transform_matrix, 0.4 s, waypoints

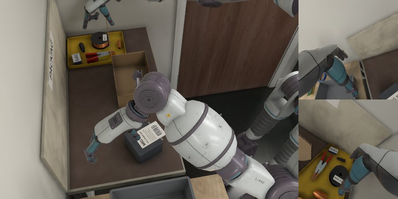R 567 -820 933, 0 0 -100, 97 -25 0, 82, tips 22 -12 152, 22 127 154, 9 55 93. L 755 -52 1100, 0 0 -100, -100 0 0, 119, tips 22 14 152, 30 -130 154, 6 -130 154. Base. Camera 835 374 1888, -25 -55 -80, -91 42 0
right matrix: 0.252 0.968 -0.001 0.567 0.968 -0.252 0.004 -0.820 0.004 -0.002 -1.000 0.933; gripper: 0.082; thumb: 0.022 -0.012 0.152; index: 0.022 0.127 0.154; middle: 0.009 0.055 0.093
left matrix: -0.002 -1.000 0.000 0.755 -1.000 0.002 0.000 -0.052 0.000 0.000 -1.000 1.100; gripper: 0.119; thumb: 0.022 0.014 0.152; index: 0.030 -0.130 0.154; middle: 0.006 -0.130 0.154
base: 0.000 0.000 0.000

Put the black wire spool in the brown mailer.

right matrix: 0.254 0.967 0.002 0.565 0.967 -0.254 -0.002 -0.829 -0.001 0.002 -1.000 0.913; gripper: 0.083; thumb: 0.021 -0.012 0.153
